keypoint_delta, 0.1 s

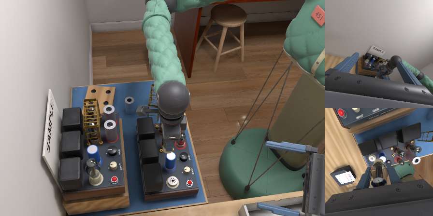R 54 807 513, 0 100 0, -7 0 100, 43. L 232 542 271, -96 12 26, 20 -40 89, 110. Base. Camera 1061, 3 78 62, 100 -4 0

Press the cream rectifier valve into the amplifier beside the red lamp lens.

R518521470518499514479499482 L500500500500500500500500500
